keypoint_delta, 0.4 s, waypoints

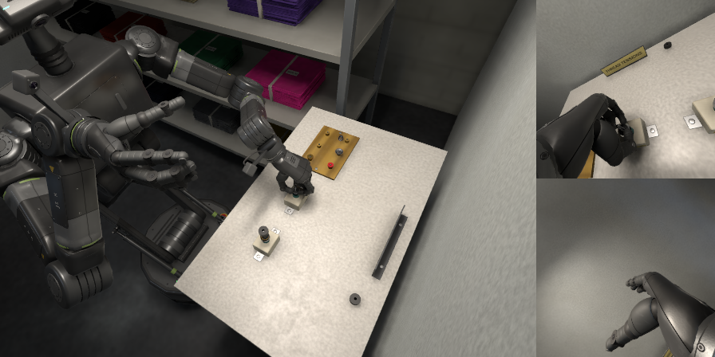R -151 287 295, 97 -11 23, 22 -4 -97, 96, tips 15 -12 123, 21 106 124, 4 106 125, -13 107 122, -28 104 102. L -1 746 479, -2 100 -9, -95 1 32, 4, tips 20 -32 106, 18 -58 107, 7 -45 64, -10 -41 60, -21 -41 54. Base. Camera 1652, -9 81 58, 99 11 0

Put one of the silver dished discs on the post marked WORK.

R501500499501501500501502500 L500510500502500499494501502t498496498i501504498m500501503r500500500l500500500 B500500500
